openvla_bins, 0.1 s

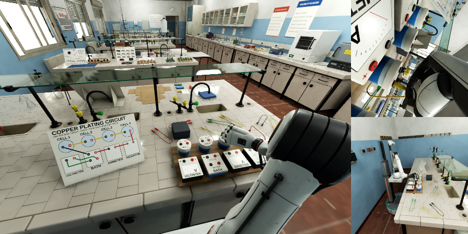R 348 90 825, 15 -32 94, -99 -8 13, 0, tips 24 57 154, 27 74 157, 9 63 89, -14 60 80, -31 59 72. Base. Camera 1599, 0 -81 -58

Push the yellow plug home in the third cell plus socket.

128 128 128 128 128 128 0 127 127 128 127 130 128 128 128 129 128 128 128 128 127 129 128 128 128
